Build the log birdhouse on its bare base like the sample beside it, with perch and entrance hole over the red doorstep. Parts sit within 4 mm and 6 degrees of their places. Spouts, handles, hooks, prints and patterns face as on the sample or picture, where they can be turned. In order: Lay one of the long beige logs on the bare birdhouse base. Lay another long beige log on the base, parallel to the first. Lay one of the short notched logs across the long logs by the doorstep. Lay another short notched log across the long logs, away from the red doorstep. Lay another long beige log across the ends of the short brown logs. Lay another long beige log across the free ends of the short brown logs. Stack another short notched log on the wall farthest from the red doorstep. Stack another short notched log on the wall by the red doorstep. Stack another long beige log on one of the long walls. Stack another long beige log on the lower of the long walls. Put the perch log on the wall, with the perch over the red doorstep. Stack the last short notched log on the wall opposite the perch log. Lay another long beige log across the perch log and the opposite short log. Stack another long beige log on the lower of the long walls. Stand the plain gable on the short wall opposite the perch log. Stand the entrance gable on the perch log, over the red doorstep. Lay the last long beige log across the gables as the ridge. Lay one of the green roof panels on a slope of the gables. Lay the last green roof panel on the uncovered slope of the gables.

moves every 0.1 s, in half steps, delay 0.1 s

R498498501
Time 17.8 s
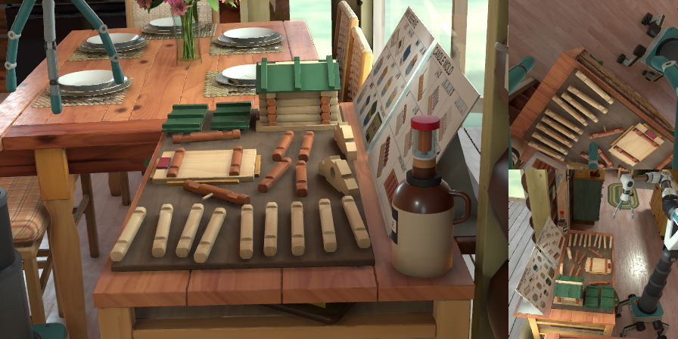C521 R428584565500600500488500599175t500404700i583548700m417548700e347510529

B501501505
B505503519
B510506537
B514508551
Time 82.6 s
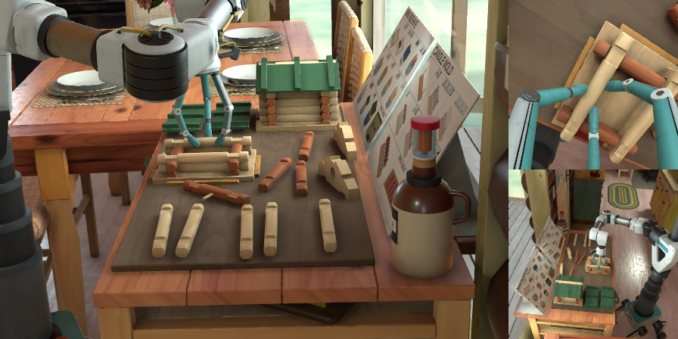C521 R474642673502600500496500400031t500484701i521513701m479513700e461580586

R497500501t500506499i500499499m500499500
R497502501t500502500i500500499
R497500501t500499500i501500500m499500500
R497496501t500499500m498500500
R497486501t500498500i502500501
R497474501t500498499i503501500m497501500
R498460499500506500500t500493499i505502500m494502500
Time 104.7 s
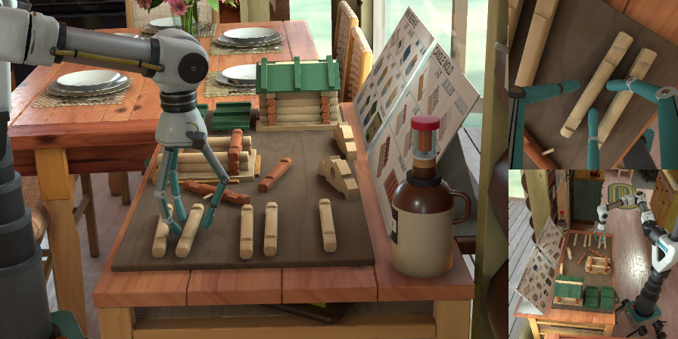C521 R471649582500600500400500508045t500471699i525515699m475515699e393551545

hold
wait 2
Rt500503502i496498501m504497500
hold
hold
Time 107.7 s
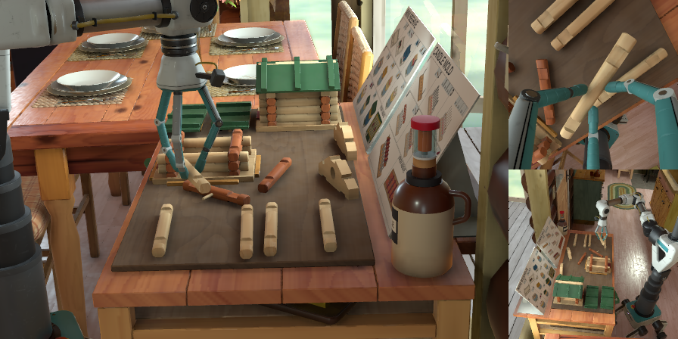C521 R471629600500600500410500457031t500485701i521513699m478513700e402555546

R503498598502450501500
R501498600500450500500
R500498599500450500500
R500496599500450500500
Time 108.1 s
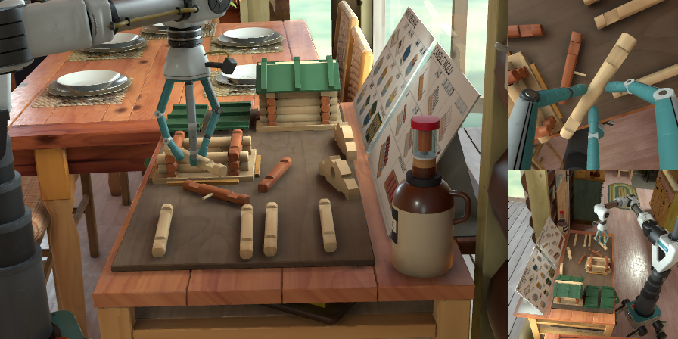C521 R472629616499600500426499433031t500485701i521513699m478513700e416560550

R500498599502450501500
R501498597503450499500
R501498597501450498500
R501496590501450498500
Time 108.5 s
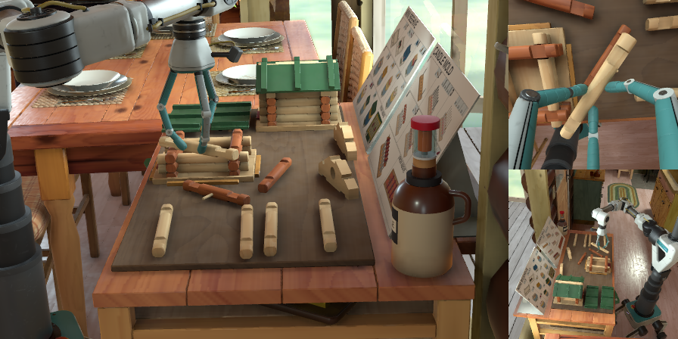C521 R473629632499600500448500414031t500485701i521513699m478513700e431566557

R500496583500450500500
R500500568500450500500
R498506556500448500500
R499510544500452500500
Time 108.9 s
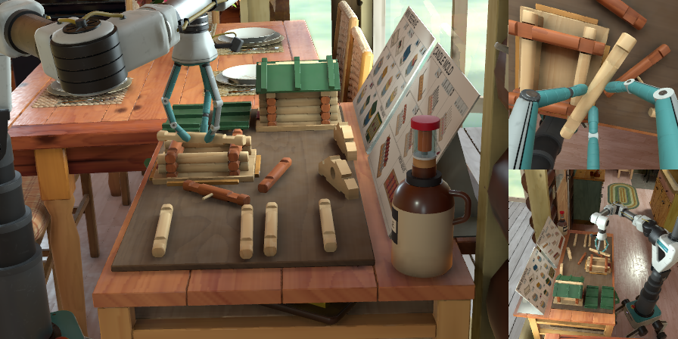C521 R473629645499600500475500403031t500485701i521513699m478513700e443571565

R498512529500458500500
R497510520500470500500
hold
hold
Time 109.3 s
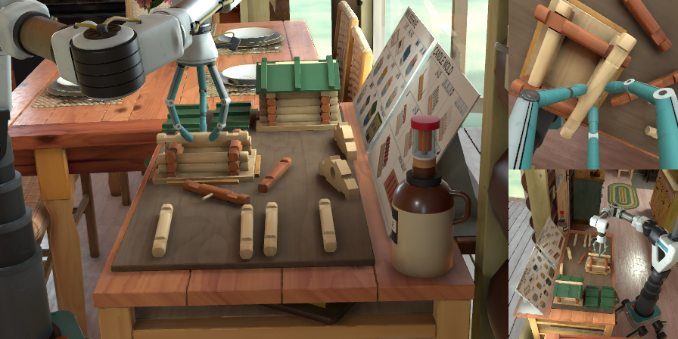C521 R473632650499600500497500400031t500485701i521513699m478513700e446573568

hold
hold
R498500496502500501500
R496502491501500503500
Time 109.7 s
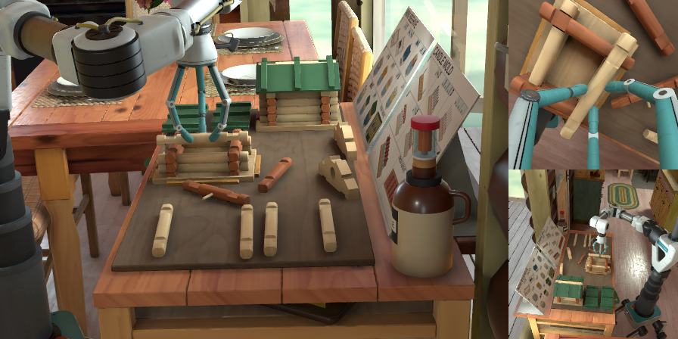C521 R473632650499600500499500400031t500485701i521513699m478513700e446573567

R496508491
R497512493
R498516499
R497518501
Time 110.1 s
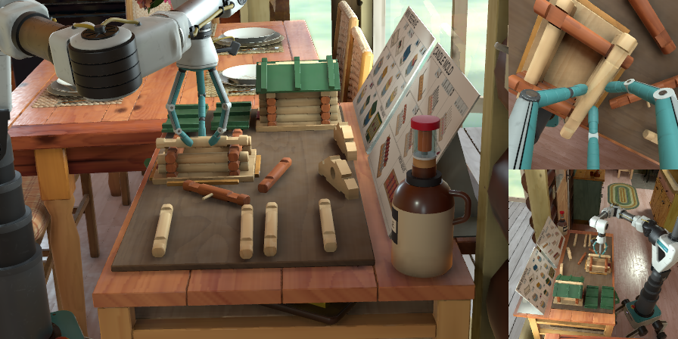C521 R473634649498600500499500400031t500485701i521513699m478513700e445573566

R497518501
R499514502
R499508502
hold
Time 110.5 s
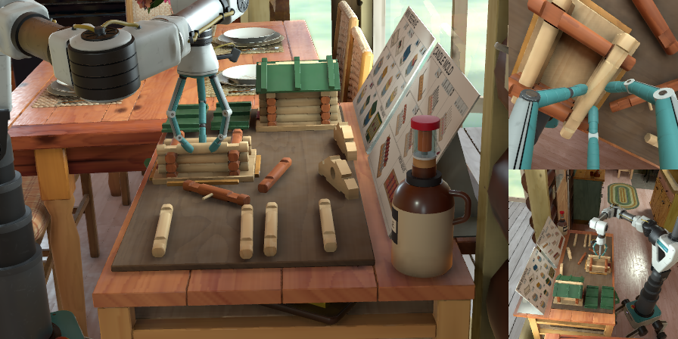C521 R473637649498600500499500400031t500485701i521513699m478513700e444574566

hold
hold
R496500502t500504499i500499500m501500500
Rt500501500i500500501m500500501
Rt500499500i501500500m499500500
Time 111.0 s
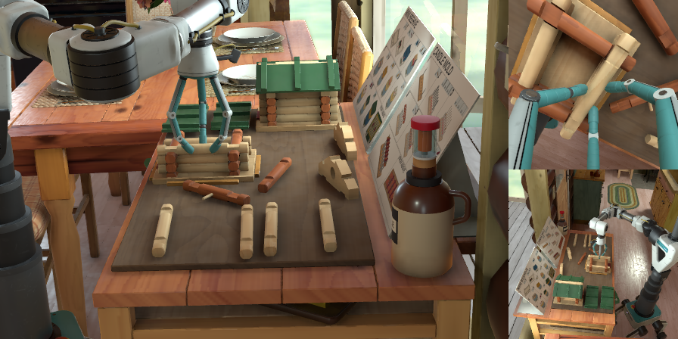C521 R473637649498600500499500400031t500484701i521514699m479514700e444574566

R497496501t500498500i502500500m498500500
R497486501t500497500m497500500
R497472501500502500500t500497500i503501500m496501500
R498458499500506500500t500489499i508504500m492503500
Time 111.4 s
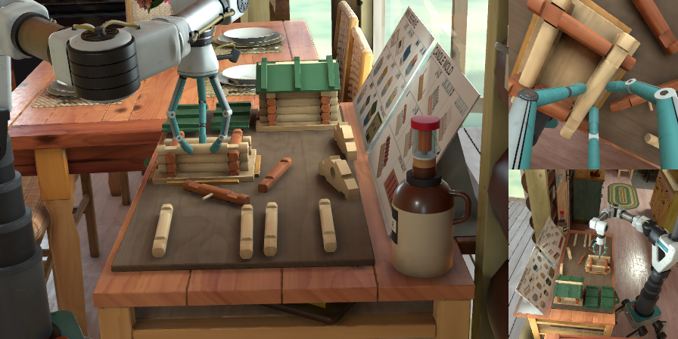C521 R473636649498600500499500400037t500481701i523515699m476514700e444574566

R503452495500514500500t500485498i511505500m491505499
R511460486500526500500t500488498i508503500m494503499
R520474475500538500500t500495499i503501500m499501499
R532486461498546499500i499499500m502499500
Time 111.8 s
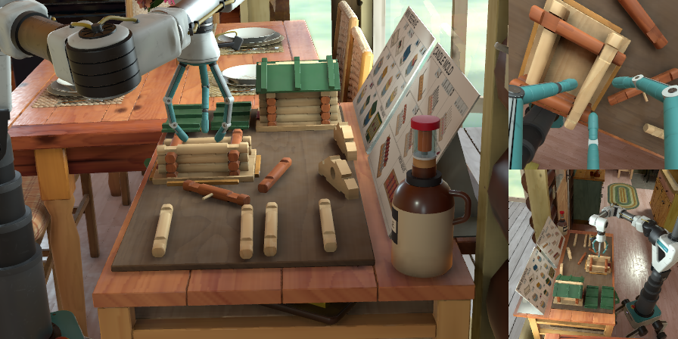C521 R475629647498600501486500401059t500467699i532519699m468518699e444572565

R540492447498548499500i497498500m503498500
R551496433498550499500i497498500m503498500
R561496420500550500500i497498500
R571496412501550498500
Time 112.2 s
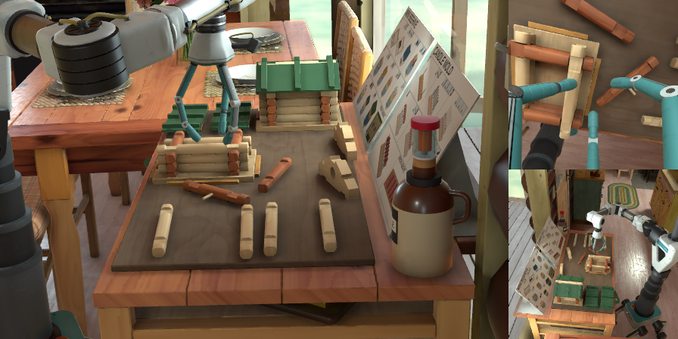C521 R483629636498600501459500409054t500467699i529517699m471516699e439570561

R575496405499550497500
R576498404499550497500
R577498402498550499500
R577498402498548499500
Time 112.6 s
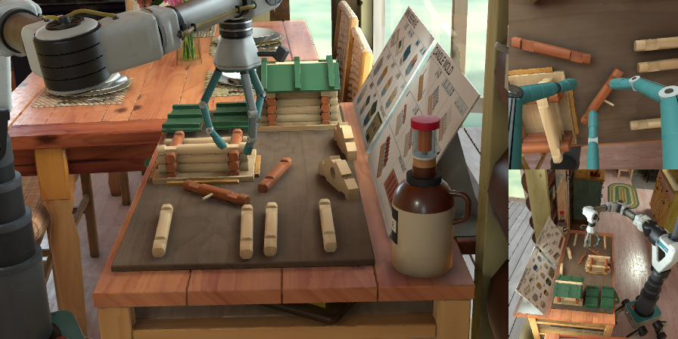C521 R496629621499600501435500424053t500467699i529517699m472516699e434568558

R579496403498548499500
R577496402497550498500
R576496404497550498500
R576498404497550498500
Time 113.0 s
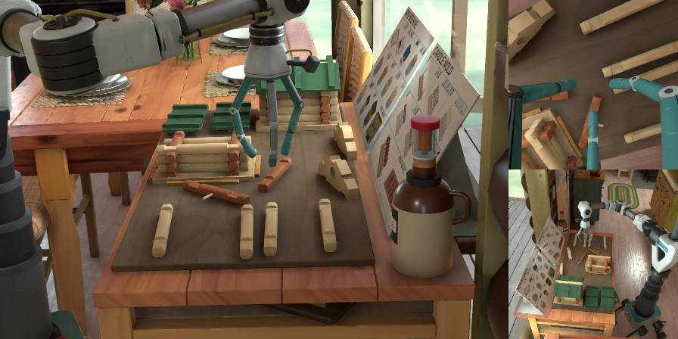C521 R510629604499600501416499446053t500467699i529517699m472516699e434568559

R574502407498550499500
R567514415498550499500e524504515
R561528425498550499500
R551542437498550496500
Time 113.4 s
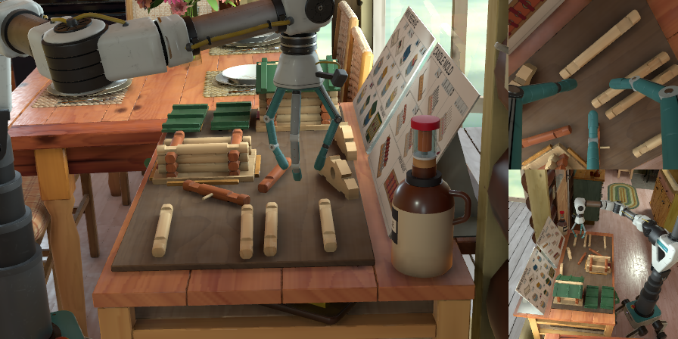C521 R522631589499600501404499472053t500467699i529517699m472516699e438569561

R539550449497548498500
R525548464497542498500
R516538477498536499500
R509524489
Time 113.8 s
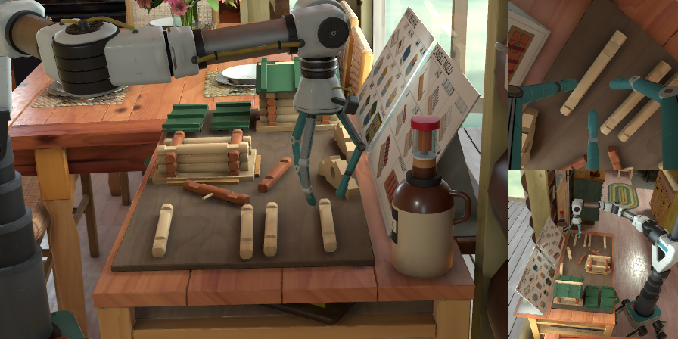C521 R528639582499600500400499497053t500467699i529517699m472516699e440571563

R502510497499512497500
hold
hold
R496496502500500500500
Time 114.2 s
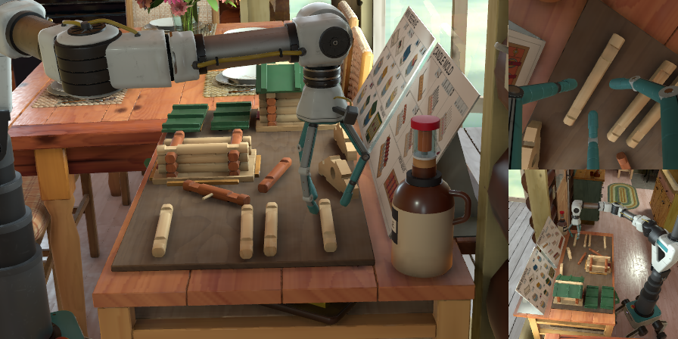C521 R529641581500600500400500502053t500467699i529517699m472516699e440571563

hold
hold
R499512502
R499526502t500505499i495497499m506497499
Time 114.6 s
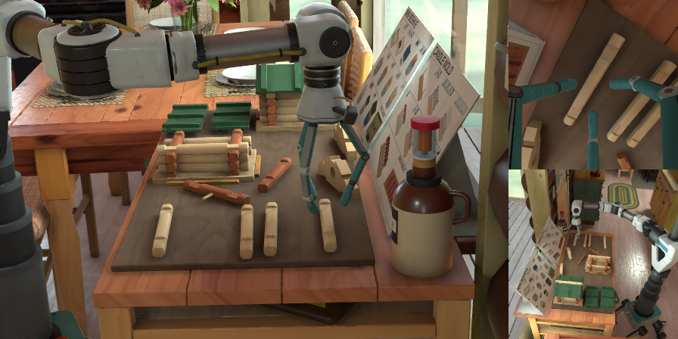C521 R529641581500600500400500502053t500467699i529517699m472516699e441571563

R499538502t500502500i499499500m501499500
R499538502t500502500i498498500m502499500
R496534502t500507499i492495499m508495499
R497524501t500501500i498499500m502499500
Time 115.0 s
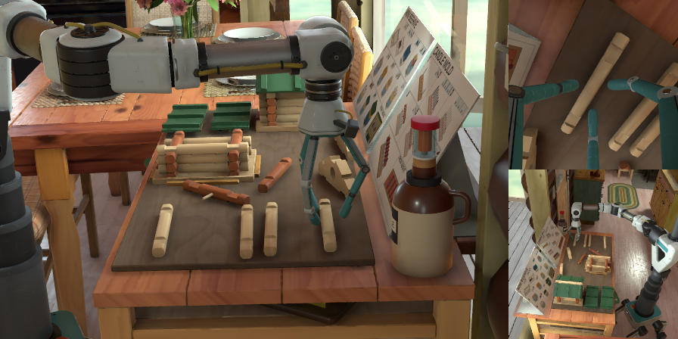C521 R529648581500600500400500502044t500471699i525514699m476514699e441573563

R497514501t500506499i492496499m508496499
Rt500496501i504503501m495503501
hold
Rt500496501
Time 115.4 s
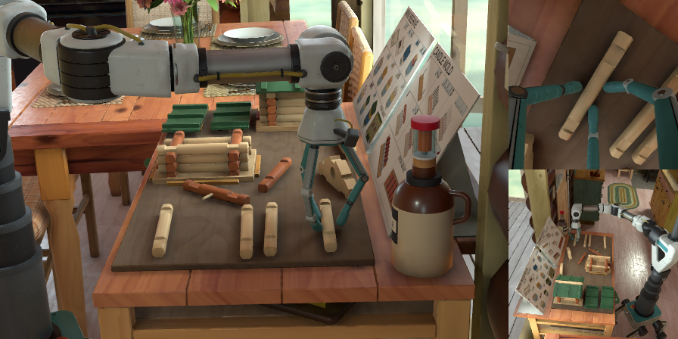C521 R529650581500600500400500502042t500472699i523514699m477514699e441573563

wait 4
R494494501
hold
hold
R497496501
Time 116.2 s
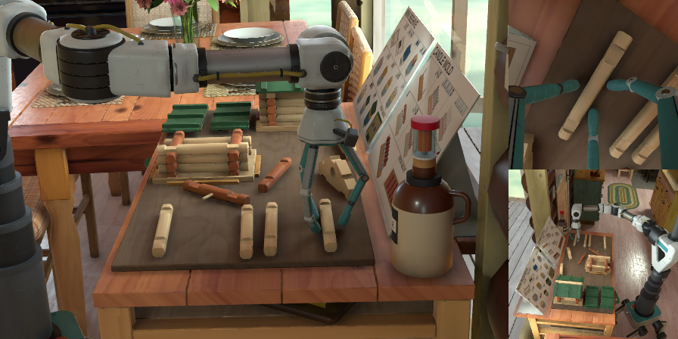C521 R529650581500600500400500502046t500470699i525515699m475515699e440573563

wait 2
Rt500503501i496497500m504498500
hold
Rt500503501
Rt500503501
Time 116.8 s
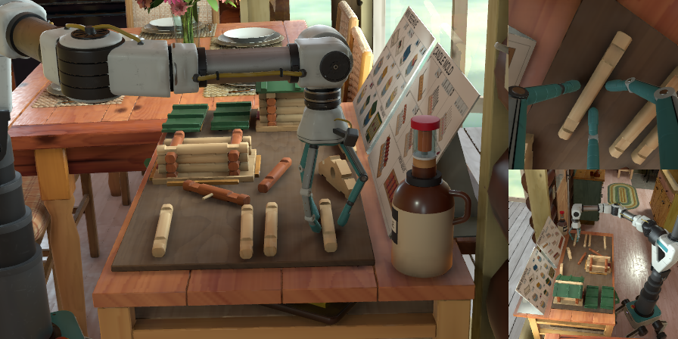C521 R529650581500600500400500502039t500473700i522512699m478513699e441573563

Rt500504501
Rt500505500
Rt500506500
Rt500506499
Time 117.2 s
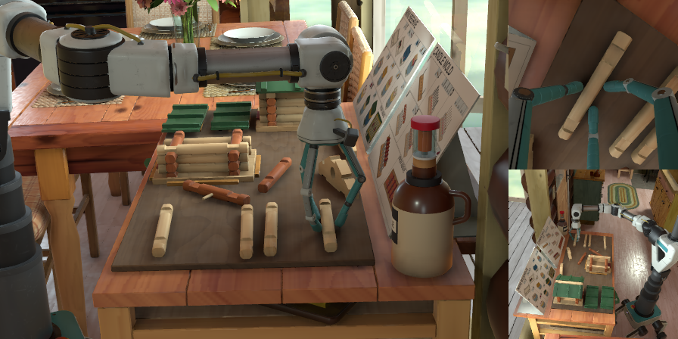C521 R529650581500600500400500502035t500478701i521512699m479513699e441573563

Rt500506499
Rt500506499
Rt500505500m500499500
Ri500499501m500497501
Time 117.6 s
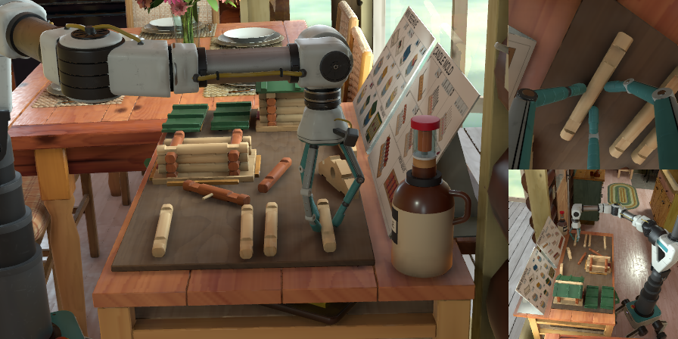C521 R529650581500600500400500502032t500483701i521513699m479514699e441573563

Rt500505500i500498501m501496501
Rt500506499i500497500m501494500
R497492501t500508498i500496499m501494499
R497480501t500510497i500495499m501493498
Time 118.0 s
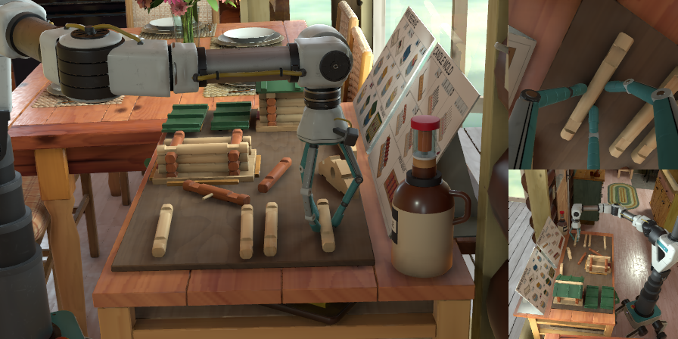C521 R529650581500600500400500502031t500483702i521513700m479513700e441573563

R494458506500494500500
R490436513500484500500
R481418526500474500500t500509498i500499500m501500500
R473408544500464500500t500510497i500498499
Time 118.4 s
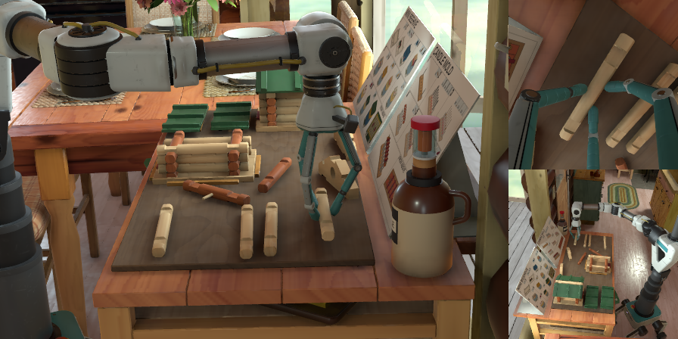C521 R528641583500600500400500495031t500484702i521513700m479513700e440571562

R460412565500456500500i500497499m501499500
R448422583500454500500t500510497i499494499m500495499
R439442599499452502500t500510497i499492499m501492498
R431464610499452502500i497491499m501491498
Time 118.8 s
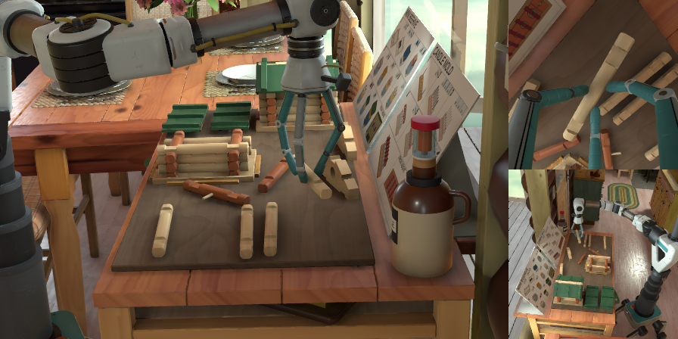C521 R521629595500600500405500470031t500486701i522514700m479516700e438569561

R427482617499452502500
R424494618502452501500
R424496618502452501500
R423498620502452501500
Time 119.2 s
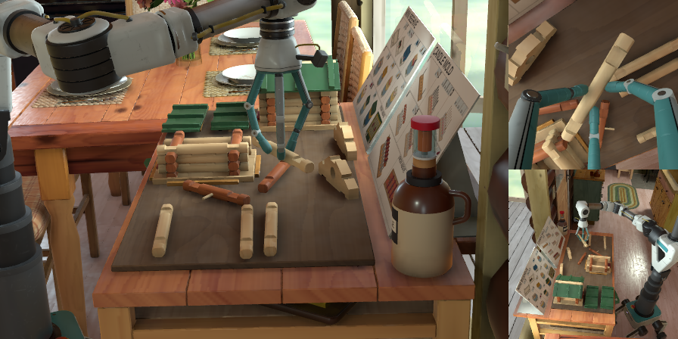C521 R509627614500600499417500445031t500486701i521514700m479514699e439569561

R425496621502452501500
R425498621502454501500e528510522
R425498621502454501500e536508529
R425498621501452503500
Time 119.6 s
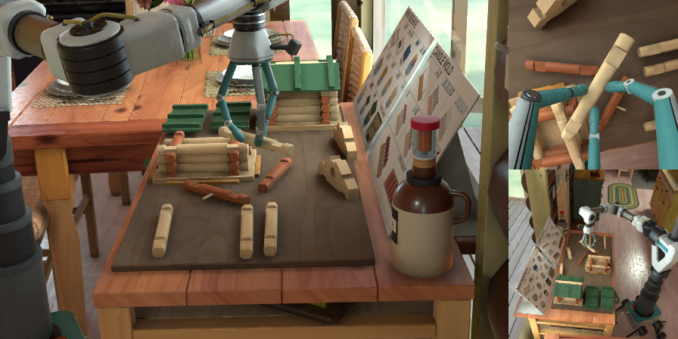C521 R497627634500600500434500425031t500486701i521514700m479514699e444571565

R426498619501452503500
R426498619502452501500
R425498616500452500500
R428500613500452500500
